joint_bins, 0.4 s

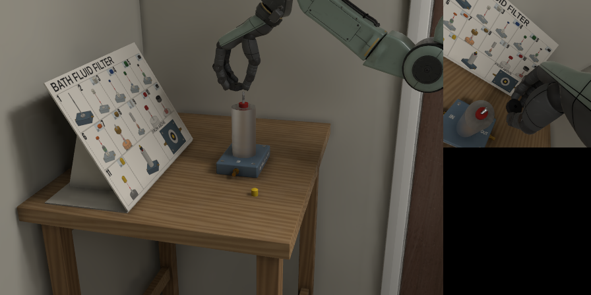R joints 4 22 102 5 -86 -7, 694 -9 191, 1 0 -100, 100 7 1, 25, tips 19 34 148, 28 80 150, 5 77 149, -16 74 145. Torso joints 770. Base. Camera 223 1148 522, 38 -85 -37, -92 -40 -2

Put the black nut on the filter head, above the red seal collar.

111 119 157 118 109 143 23 128 128 128 128 128 128 128 128 128 128 128 128 128 128 128 128
